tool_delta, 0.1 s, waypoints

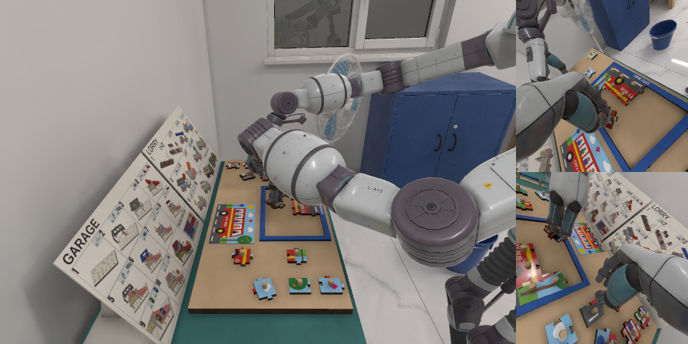R 0 568 1013, -2 100 -3, -79 -3 -61, 17, tips 21 39 153, 34 77 154, 9 77 154. L 37 559 814, -4 99 -12, -29 -13 -95, 1, tips 21 -47 153, 33 -67 154, 9 -69 154. Base. Camera 1451, -2 50 87, 100 3 0

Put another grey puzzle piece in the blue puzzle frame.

R434515506498498499501t500500500i500501500m500500500 L512428494496493558499t500496499i500501499m500502499 B500500500
